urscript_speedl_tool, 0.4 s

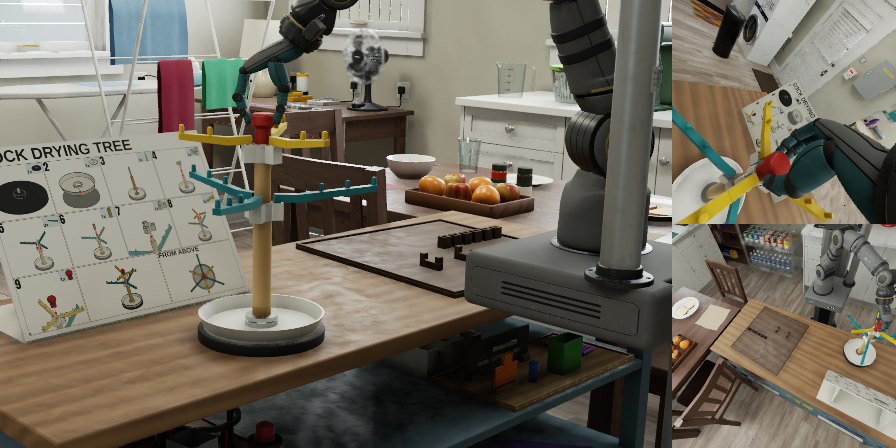R -102 165 1471, 1 100 -1, -96 1 27, 28, tips 12 18 104, 18 58 105, 4 59 106. Base. Camera 495, 0 21 98, 100 -2 0

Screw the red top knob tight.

speedl(in_tool([-0.001, 0.004, 0.000, -0.02, 0.00, 1.67]), a=5)
rq_move(214)
set_thumb([0.000, 0.000, 0.000])
set_index([0.000, 0.000, 0.000])
set_middle([0.000, 0.000, 0.000])
set_base([0.000, 0.000, 0.000])
